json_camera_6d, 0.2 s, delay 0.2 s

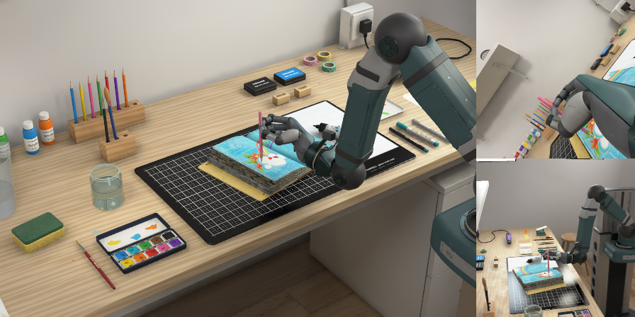R 43 -74 1814, -99 -14 -8, 2 -56 83, 0, tips 18 37 107, 19 53 108, 6 45 63. Camera 1832, -2 -84 -55
{"arm": {"position": [0.043, -0.074, 1.814], "rotation": [0.163, -0.813, -0.559, 0.016, -0.565, 0.825], "gripper": 0.000, "thumb": [0.018, 0.037, 0.107], "index": [0.019, 0.053, 0.108], "middle": [0.006, 0.045, 0.063]}}

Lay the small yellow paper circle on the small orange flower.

{"arm": {"position": [0.042, -0.069, 1.819], "rotation": [0.162, -0.813, -0.559, 0.015, -0.564, 0.825], "gripper": 0.000, "thumb": [0.019, 0.049, 0.101], "index": [0.023, 0.038, 0.094], "middle": [0.006, 0.045, 0.063]}}
